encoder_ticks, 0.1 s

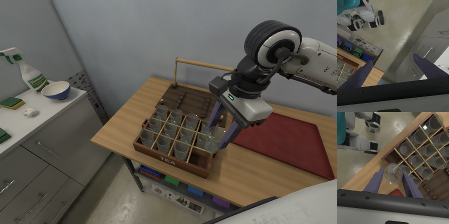R joints 77 64 -61 133 -80 102 -21, 322 -229 185, 0 9 -100, 100 1 0, 54. L joints -5 124 28 115 -51 92 -144, 338 330 322, 0 0 -100, 0 100 0, 128. Torso joints 371. Base. Head -17 46. Camera 148 -24 522, 67 -21 -72, -30 -96 0
2929,2780,1358,3561,1143,3206,1805,54,1988,3463,2363,3351,1473,3097,406,128,371,0,0,2048,1853,2568

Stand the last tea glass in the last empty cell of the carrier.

2934,2719,1351,3559,1137,3210,1814,49,1988,3463,2363,3351,1474,3097,406,128,371,0,0,2048,1854,2568
